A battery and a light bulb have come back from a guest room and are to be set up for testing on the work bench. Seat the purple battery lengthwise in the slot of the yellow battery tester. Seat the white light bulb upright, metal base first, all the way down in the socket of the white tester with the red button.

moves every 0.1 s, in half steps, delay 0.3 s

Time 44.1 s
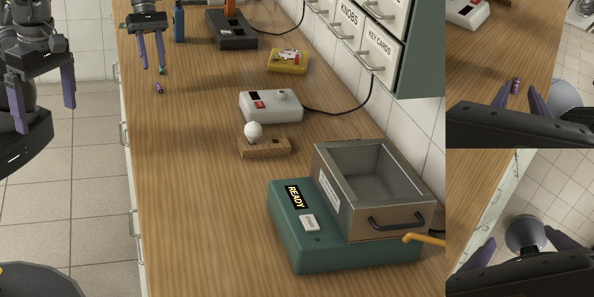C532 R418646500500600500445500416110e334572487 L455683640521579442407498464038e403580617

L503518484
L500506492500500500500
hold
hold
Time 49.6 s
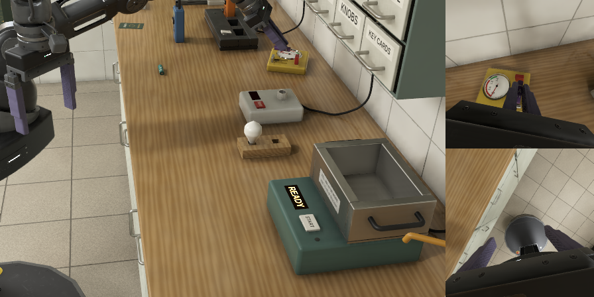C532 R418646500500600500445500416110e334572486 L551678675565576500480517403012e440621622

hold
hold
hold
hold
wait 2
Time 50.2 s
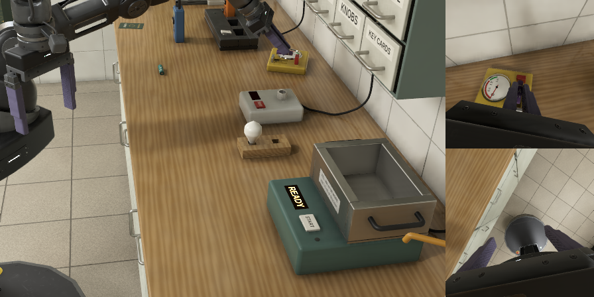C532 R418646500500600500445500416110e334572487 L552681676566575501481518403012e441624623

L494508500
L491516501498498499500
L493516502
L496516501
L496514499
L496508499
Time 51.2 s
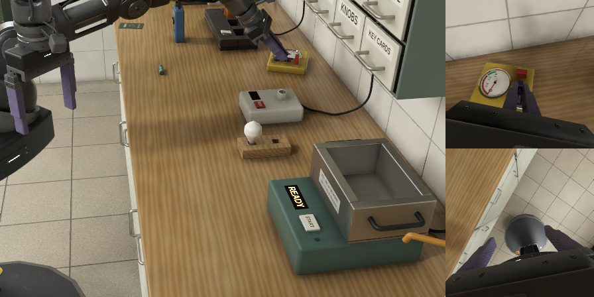C532 R418646500500600500445500416110e334572487 L551687676566575501482517403012e441625623

hold
L498496499500500500514
L498496499500500500507
L496498499
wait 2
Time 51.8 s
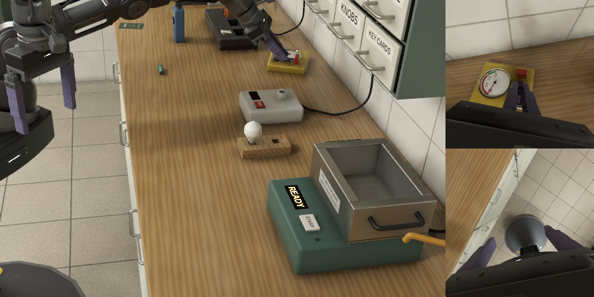C532 R418646500500600500445500416110e334572487 L551687676566575501482517403012e441625623

hold
L496494499
L488478498
L480458498
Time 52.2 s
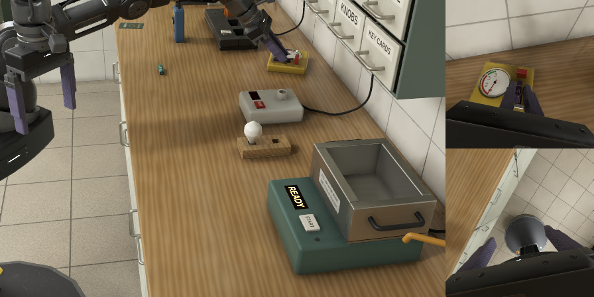C532 R418646500500600500445500416110e334572487 L551687676566575501482517403019e441625623

L469440493e488444478
L460436486
L465446485
L476462490
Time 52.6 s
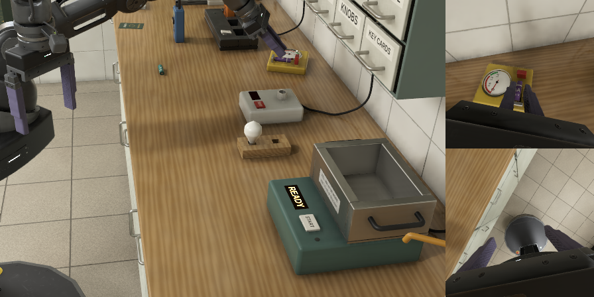C532 R418646500500600500445500416110e334572487 L548681676566575501482517403019e440620622

L487480494
hold
hold
hold
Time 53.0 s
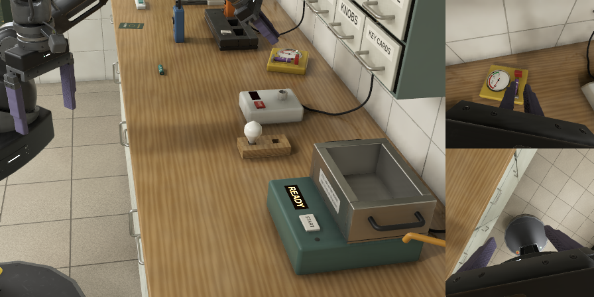C532 R418646500500600500445500416110e334572487 L543671674566575501482517403019e436607617

hold
hold
hold
L498496499
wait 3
L492496477500500500540
L486496452498500499540
L478496428498500499540
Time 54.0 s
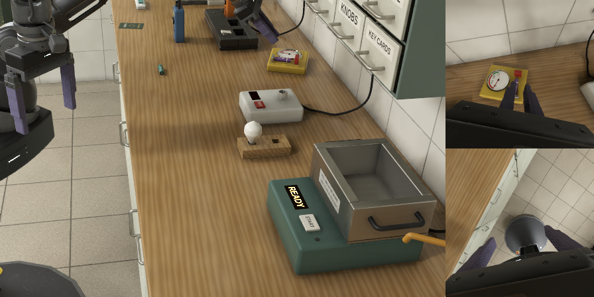C532 R418646500500600500445500416110e334572487 L543671673566575501482517403019e435607616

L471498412496502501540
L470496401496502501540
L470496399496500501540
L470498399495500503534
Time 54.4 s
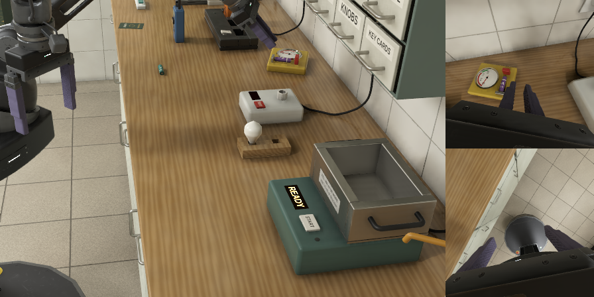C532 R418646500500600500445500416110e334572487 L539671661566575500482516403025e432598611

L470498401495502503500
L470498399496502501500
L470498399496502501500e461470484
L470496399496500501500e463476484
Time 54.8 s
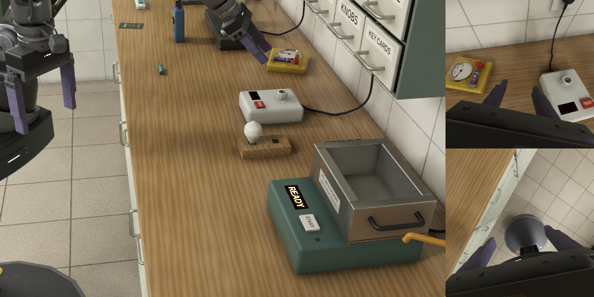C532 R418646500500600500445500416110e334572487 L533671639566575497482512402061e421586605

L470496399496500501500e464480489
L470498399496502501500
L472496399494502500500
L470496399
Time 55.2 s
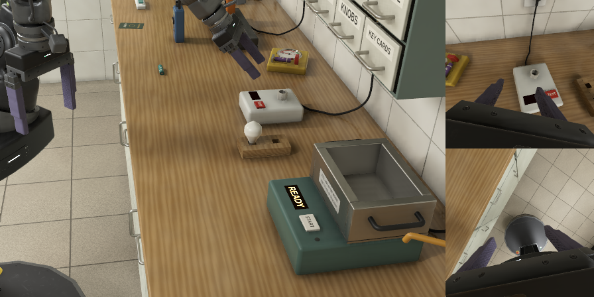C532 R418646500500600500445500416110e334572487 L527671616566575494481509402072e411579602

L471496397496500501500
L472496395494502500500
L471496397496502501500
L469496396496502501500
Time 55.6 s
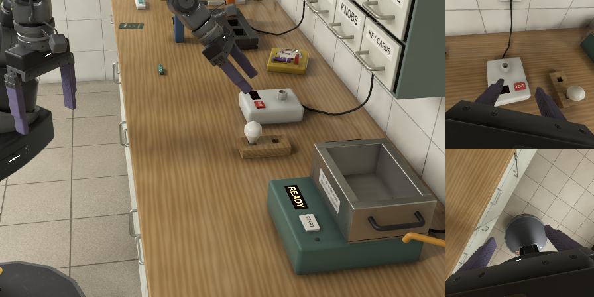C532 R418646500500600500445500416110e334572487 L521671594566575491480506402072e404575599

L472498399496500501500
L483508411496500501500
L498518426
L516532455
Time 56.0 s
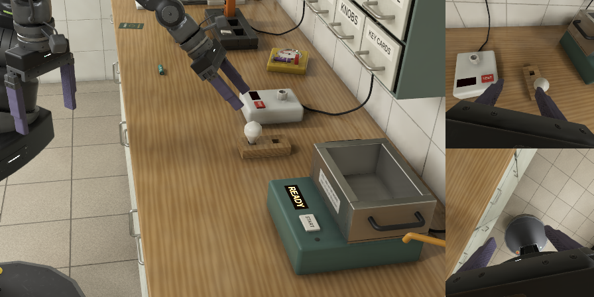C532 R418646500500600500445500416110e334572487 L515670571565575488480502402072e400573589

L528540477498502499500
L530536490
L525526495
L511512497
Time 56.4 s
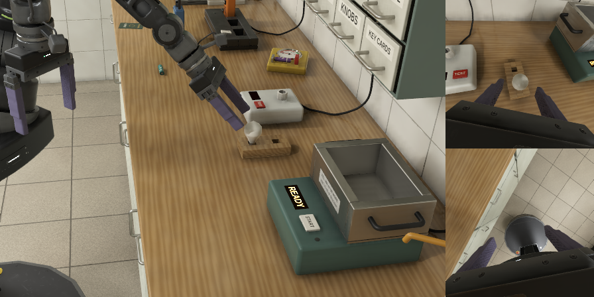C532 R418646500500600500445500416110e334572487 L516676557565575487480501402072e403574577

hold
hold
hold
L506504500500500500493
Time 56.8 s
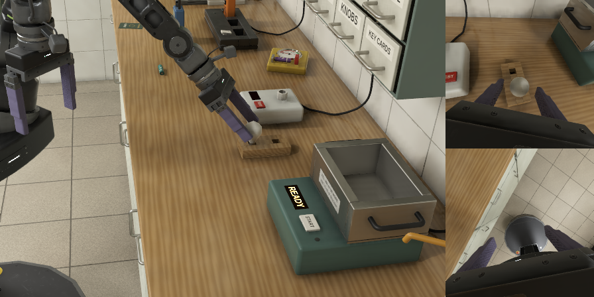C532 R418646500500600500445500416110e334572487 L521682556565575486479500402072e411578577

L513510498
L515512498
L513510500
hold
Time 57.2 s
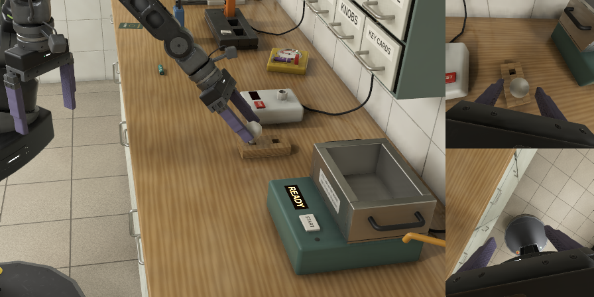C532 R418646500500600500445500416110e334572487 L522682556565575486479500402072e412578578

L498500499500500500493
hold
L498498499501498498493
hold
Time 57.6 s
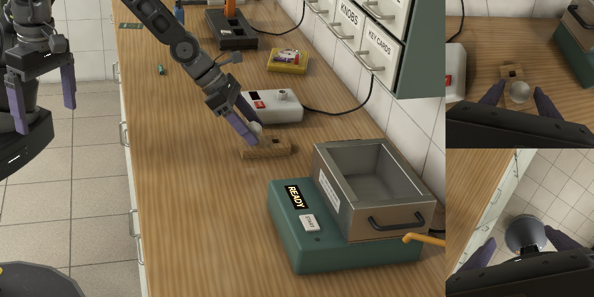C532 R418646500500600500445500416110e334572487 L525685556565575486479500402061e415580577

L498498499500500500493
hold
L498496501500500500493
hold
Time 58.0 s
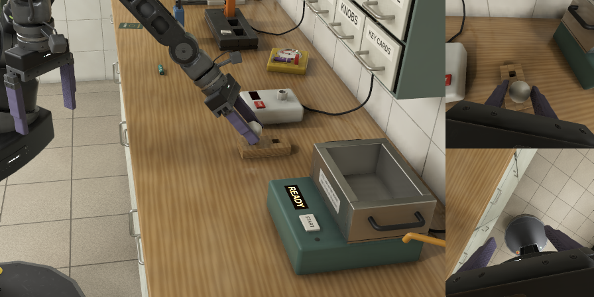C532 R418646500500600500445500416110e334572487 L525685556566574487480500402047e415580576

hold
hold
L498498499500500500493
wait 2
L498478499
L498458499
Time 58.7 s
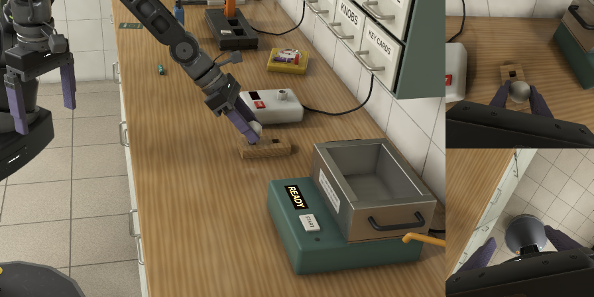C532 R418646500500600500445500416110e334572487 L525685556565575487480500402041e415580576

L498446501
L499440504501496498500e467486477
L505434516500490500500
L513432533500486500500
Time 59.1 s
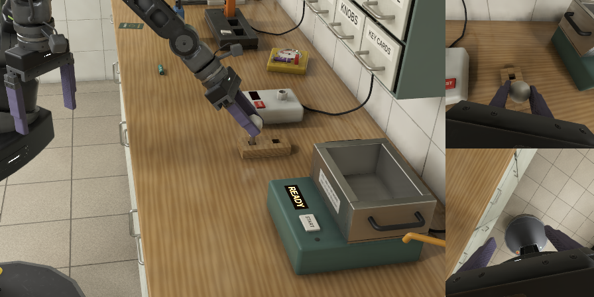C532 R418646500500600500445500416110e334572487 L525679556565575487480500402042e413579576

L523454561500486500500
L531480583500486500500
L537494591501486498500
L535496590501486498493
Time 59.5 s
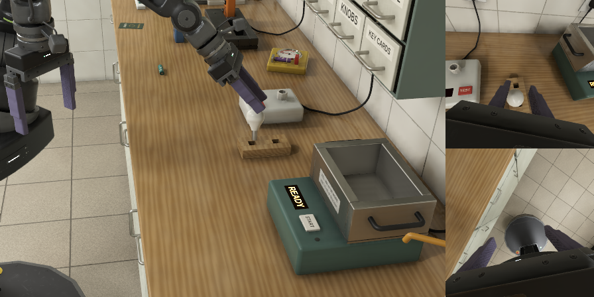C532 R418646500500600500445500416110e334572487 L527665561566574491487500401042e406576572

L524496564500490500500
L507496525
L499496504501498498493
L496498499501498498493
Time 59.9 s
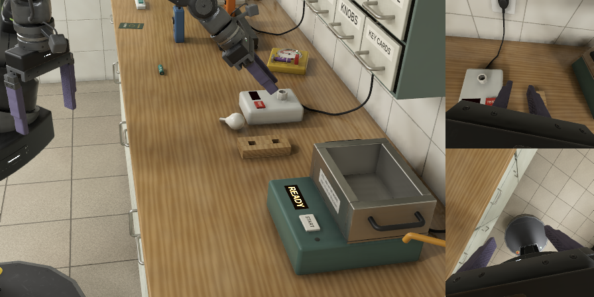C532 R418646500500600500445500416110e334572487 L535664581567574498498500400034e412578576

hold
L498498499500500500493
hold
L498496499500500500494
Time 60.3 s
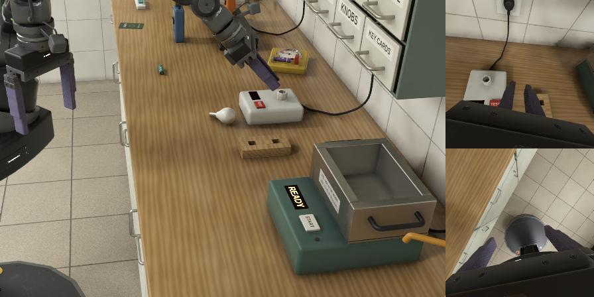C532 R418646500500600500445500416110e334572487 L536664582567574499499500400022e413579577

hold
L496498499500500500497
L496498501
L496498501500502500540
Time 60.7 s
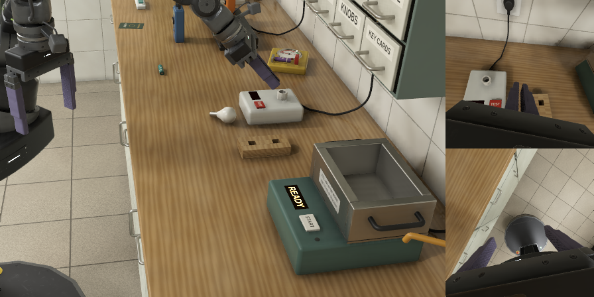C532 R418646500500600500445500416110e334572487 L536664582567574499499500400007e413579577

L491502501503504505540
L482510505504508514540
L473516506506512521540
L468518509507516525540
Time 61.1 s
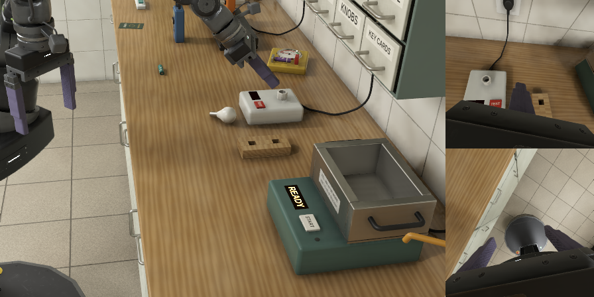C532 R418646500500600500445500416110e334572487 L535664582566575499498500400000e413579577

L466520508508518530540
L463520512508518530537
L462522509508518530500
L463520512510518530500
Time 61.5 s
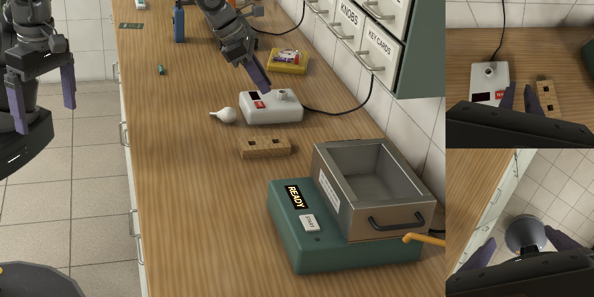C532 R418646500500600500445500416110e334572487 L530668584552585497487504401026e414580578

L463520512510518530500
L464520510508516530500
L463520512508516530500
L463518512508518530500
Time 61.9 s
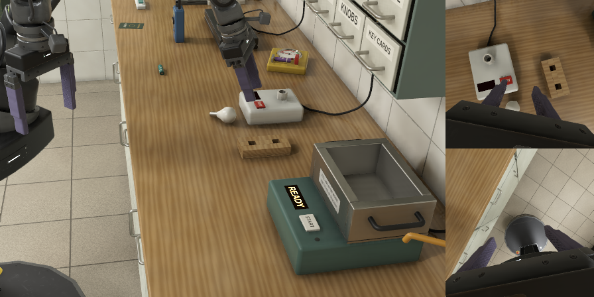C532 R418646500500600500445500416110e334572487 L522673586531595497472506404058e420583578

L463518512508518530500
L465520512508518530500
L470520510509516526500
L474522509506512521500
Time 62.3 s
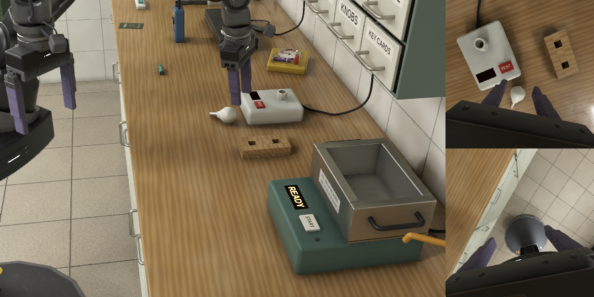C532 R418646500500600500445500416110e334572487 L514678589508600500458504409058e426588577

L481532507503506511500
L486540506
L489540503
L493530502e505508491
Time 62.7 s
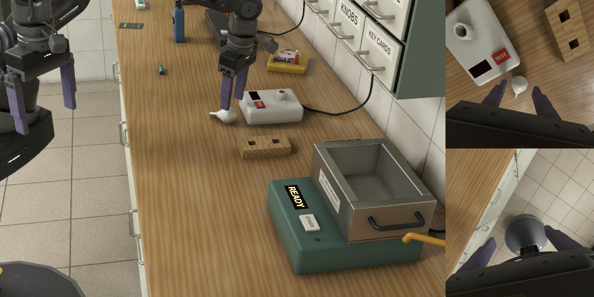C532 R418646500500600500445500416110e334572487 L509683591491599506448500414058e433595575

L496516501
L498502499
hold
hold
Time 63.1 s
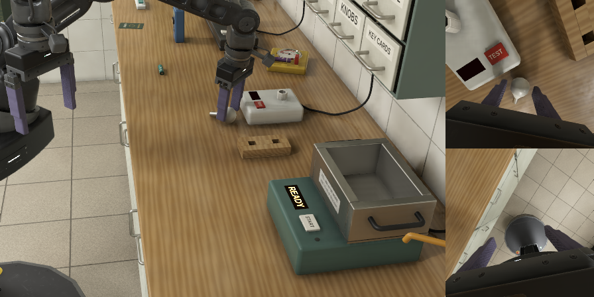C532 R418646500500600500445500416110e334572487 L507692592490599506448500414058e434597574

L498506499500502500497
L496514499500502500497
L496514501500502500500
L496512501
hold
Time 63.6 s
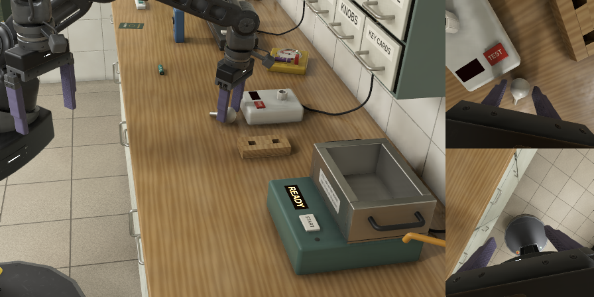C532 R418646500500600500445500416110e334572487 L507692592490599506448500414058e435597574

hold
hold
L498498499501502498493
hold
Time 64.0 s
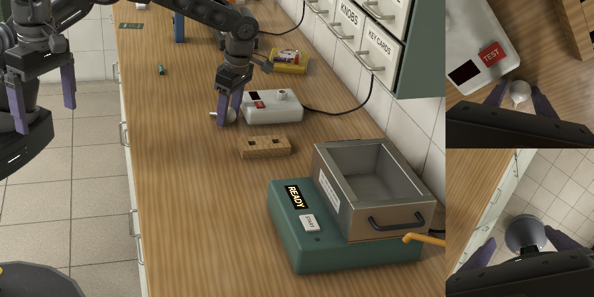C532 R418646500500600500445500416110e334572487 L507696592490599506447500415055e435598574

L498498499500500500500
hold
L496498499500500500493
hold
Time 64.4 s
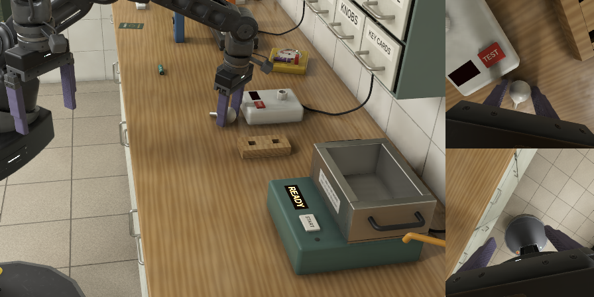C532 R418646500500600500445500416110e334572487 L507696592491599506446500416050e435598574

L498496499500500500493
hold
L498498499500500500493
hold
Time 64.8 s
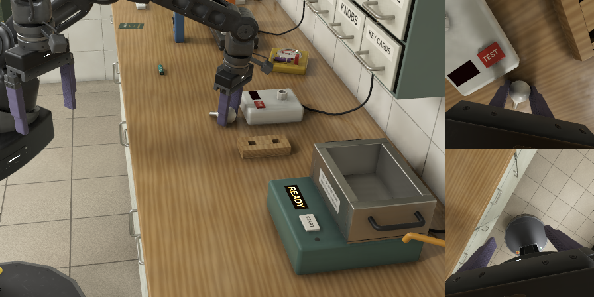C532 R418646500500600500445500416110e334572487 L507696592490599506446500416042e435598574

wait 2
L496476499499498498500
L498452499499496491500
L504432499496488474500
L511422499491480455500
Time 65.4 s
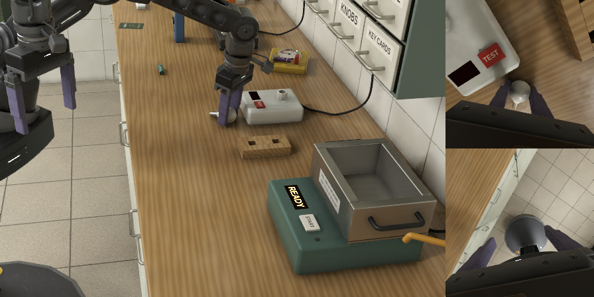C532 R418646500500600500445500416110e334572487 L507695592490599506447500415041e435598574

L515416500488476444500e395416541
L524418503487474441500
L544430513486474443500
L564446522488474444500
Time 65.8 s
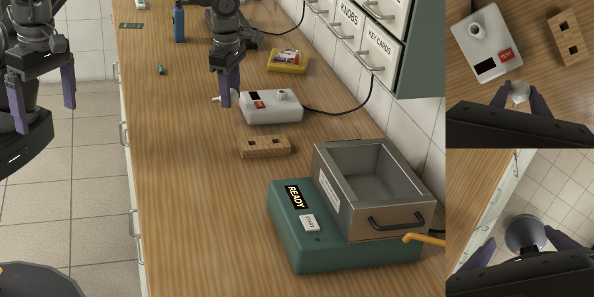C532 R418646500500600500445500416110e334572487 L509682592510599502455506411041e423585578

L579464528488474442500
L582476533487474440500
L573484535489478446500
L563486534491480453500
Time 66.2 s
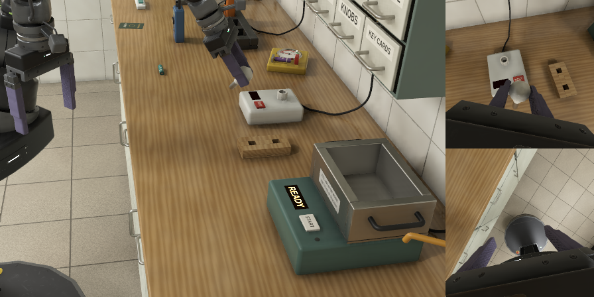C532 R418646500500600500445500416110e334572487 L521666595556583499481511402041e406575589

L558486530493480456500e538520520
L554486527492482458500e545524497
L547494518492486464500
L531508514496492480500
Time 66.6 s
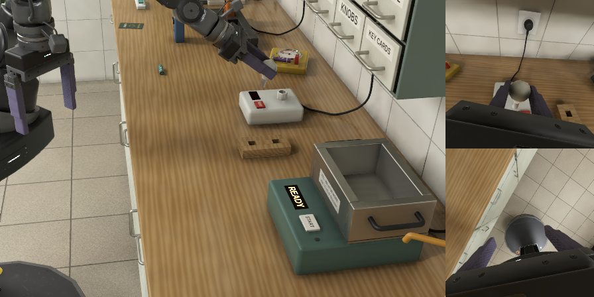C532 R418646500500600500445500416110e334572487 L537663603583555506503506400041e409577597

L515516507
L504510501501500498500
hold
L498500499
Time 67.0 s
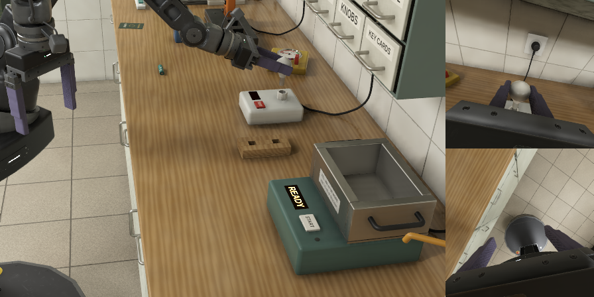C532 R418646500500600500445500416110e334572487 L546663607592538511512500401041e419582595

hold
L498502499
L498510499499500504500
L498518499
